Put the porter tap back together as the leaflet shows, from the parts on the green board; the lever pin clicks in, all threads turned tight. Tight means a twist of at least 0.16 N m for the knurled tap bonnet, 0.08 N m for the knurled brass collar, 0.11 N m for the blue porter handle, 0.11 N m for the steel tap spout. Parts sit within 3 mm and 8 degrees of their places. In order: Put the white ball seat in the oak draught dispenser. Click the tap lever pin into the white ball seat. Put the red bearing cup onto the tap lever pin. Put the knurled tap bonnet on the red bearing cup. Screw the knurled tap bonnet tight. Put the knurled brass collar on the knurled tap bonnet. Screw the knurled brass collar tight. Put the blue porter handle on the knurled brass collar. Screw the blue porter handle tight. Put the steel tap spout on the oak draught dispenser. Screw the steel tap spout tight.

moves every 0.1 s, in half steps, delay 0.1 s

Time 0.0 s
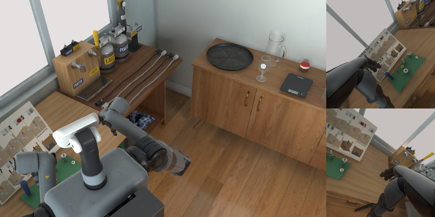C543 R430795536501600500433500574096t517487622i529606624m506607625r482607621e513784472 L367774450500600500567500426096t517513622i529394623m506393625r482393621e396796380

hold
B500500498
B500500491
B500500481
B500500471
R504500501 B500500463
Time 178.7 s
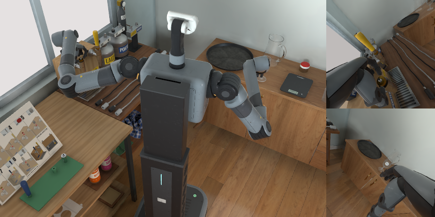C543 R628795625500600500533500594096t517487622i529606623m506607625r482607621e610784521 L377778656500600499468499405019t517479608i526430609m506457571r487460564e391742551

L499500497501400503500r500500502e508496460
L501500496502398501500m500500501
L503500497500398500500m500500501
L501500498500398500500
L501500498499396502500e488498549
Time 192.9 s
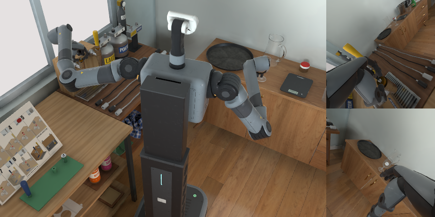C543 R628795624500600500533500594096t517487622i529606623m506607625r482607621e610784521 L378779656500600501413500450010t517473607i525437609m506455564r487458557e390740569

L502508501498554499500
L499506502498526499500
hold
hold
hold
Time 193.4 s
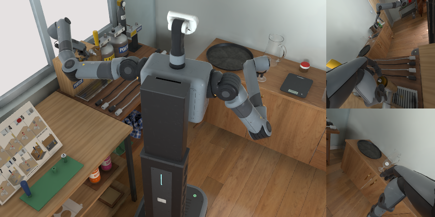C543 R628795624500600500533500594096t517487622i529606623m506607625r482607621e610784521 L378779656500600500402500481010t518473607i525437609m506455564r487458557e391738576

L500504500t500497499i499504499
L500502500t499500500i500501500
Lt500501500i500499500
L499502502500496500500t500502500i500498500
L499502502500472500500t500503500i500498499e497506473
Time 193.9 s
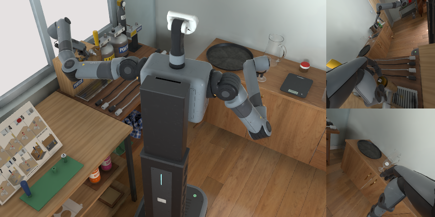C543 R628795625500600500533500594096t517487622i529606623m506607625r482607621e610784521 L378778656500600500402500481011t517473607i526436609m506455564r487458557e391738576

L500502500500444500500t500504501i500497500
L497500497500420500500t500506501i500494500m500501504r500501504
L495498496500404500500t500505500m500501507r500502506e501518404
L497498497502398501500t500501500i500497500m500501507r500502506
L499498497502398501500t500498500m500500506r500500505
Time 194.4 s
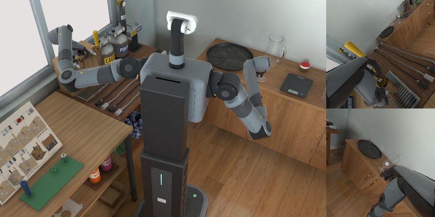C543 R627795625501600500533500594096t517487622i529606623m506607625r482607621e610784521 L377779656500600499435499424021t517480608i526430609m506457569r487460561e390742561

L499500497502398501500m500500504r500500504e517526430
L499500497500398500500
L499500497502402501500m500500502
L501500498502406501500
L501500496500404500500
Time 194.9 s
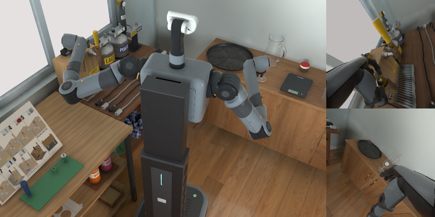C543 R628795625501600500533500594096t517487622i529606623m506607625r482607621e610784521 L377779655500600500524500403019t517478608i526429609m506457575r487460566e393745543

L503500499499400502500e493500530
L503502499499396502500
L503502499499396502500e487494565
L501500498499410502500
L501498498499426504500
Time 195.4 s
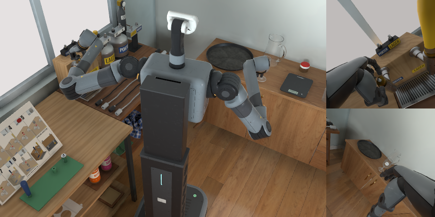C543 R628795625501600500533500594096t517487622i529606623m506607625r482607621e610784521 L377779654501600501592499462019t517478608i526429609m506457575r487460566e392746552

L501498498497454501500
L500498500497482501500
hold
hold
Lt500496500i500504500
